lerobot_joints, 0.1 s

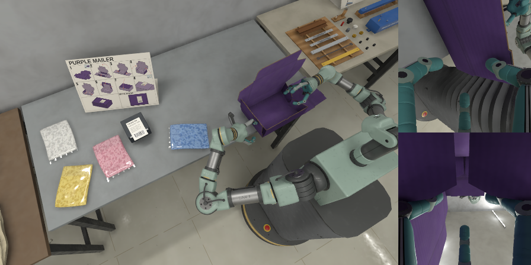R joints 41 50 -39 101 -67 73 31, 452 -119 910, -4 98 -17, -86 5 50, 72, tips 0 -44 147, 37 21 146, -38 22 147. L joints 37 66 -28 124 -88 79 -55, 379 189 911, 7 -81 -59, 18 -57 80, 73, tips 0 44 147, 39 -22 146, -39 -22 147. Torso joints 247. Base. Camera 26 657 1978, 39 -20 -90, -46 -89 0
{"right_j1.pos": 41.1, "right_j2.pos": 50.1, "right_j3.pos": -39.4, "right_j4.pos": 101.1, "right_j5.pos": -66.8, "right_j6.pos": 73.5, "right_j7.pos": 31.0, "right_grip.pos": 50, "right_thumb_x.pos": 0.0, "right_thumb_y.pos": -44.5, "right_thumb_z.pos": 146.6, "right_index_x.pos": 37.3, "right_index_y.pos": 21.5, "right_index_z.pos": 146.1, "right_middle_x.pos": -38.1, "right_middle_y.pos": 22.0, "right_middle_z.pos": 146.7, "left_j1.pos": 37.5, "left_j2.pos": 66.2, "left_j3.pos": -28.4, "left_j4.pos": 124.3, "left_j5.pos": -88.3, "left_j6.pos": 79.4, "left_j7.pos": -55.2, "left_grip.pos": 51, "left_thumb_x.pos": 0.0, "left_thumb_y.pos": 43.8, "left_thumb_z.pos": 146.8, "left_index_x.pos": 38.9, "left_index_y.pos": -22.0, "left_index_z.pos": 146.4, "left_middle_x.pos": -38.5, "left_middle_y.pos": -22.3, "left_middle_z.pos": 147.0, "t1.pos": 247.2, "forward.pos": 0.0, "left.pos": 0.0, "turn_left.pos": 0.0}

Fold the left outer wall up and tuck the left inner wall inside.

{"right_j1.pos": 38.7, "right_j2.pos": 49.0, "right_j3.pos": -39.0, "right_j4.pos": 99.1, "right_j5.pos": -65.8, "right_j6.pos": 73.9, "right_j7.pos": 26.8, "right_grip.pos": 60, "right_thumb_x.pos": 0.0, "right_thumb_y.pos": -49.5, "right_thumb_z.pos": 146.6, "right_index_x.pos": 56.3, "right_index_y.pos": 15.0, "right_index_z.pos": 143.9, "right_middle_x.pos": -38.7, "right_middle_y.pos": 22.3, "right_middle_z.pos": 147.0, "left_j1.pos": 48.1, "left_j2.pos": 58.1, "left_j3.pos": -36.0, "left_j4.pos": 122.6, "left_j5.pos": -97.1, "left_j6.pos": 86.2, "left_j7.pos": -58.2, "left_grip.pos": 52, "left_thumb_x.pos": 0.0, "left_thumb_y.pos": 45.5, "left_thumb_z.pos": 146.5, "left_index_x.pos": 39.0, "left_index_y.pos": -22.2, "left_index_z.pos": 146.5, "left_middle_x.pos": -38.1, "left_middle_y.pos": -22.5, "left_middle_z.pos": 147.0, "t1.pos": 246.5, "forward.pos": 0.1, "left.pos": 0.0, "turn_left.pos": 0.0}
